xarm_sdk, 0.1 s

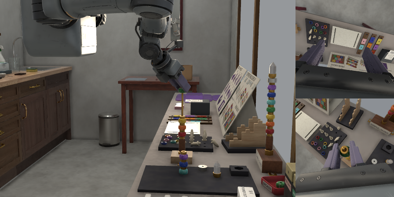R 416 20 1071, 52 49 -70, 69 -73 0, 26. L 295 445 1233, 0 0 -100, 0 100 0, 94. Base. Camera 409 -1334 1242, -9 98 -15, 100 9 0
right.set_servo_cartesian([415.8, 20.2, 1071.0, 179.8, -45.8, 43.6])
right.set_gripper_position(235)
left.set_servo_cartesian([295.4, 445.4, 1233.3, 180.0, 0.0, -180.0])
left.set_gripper_position(850)
base.move(0.0, 0.0, 0.0)

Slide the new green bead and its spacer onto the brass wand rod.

right.set_servo_cartesian([416.1, 20.0, 1046.6, 179.9, -45.8, 43.5])
right.set_gripper_position(0)
left.set_servo_cartesian([295.4, 445.5, 1233.4, 180.0, 0.0, -180.0])
base.move(-0.2, -0.1, 0.0)
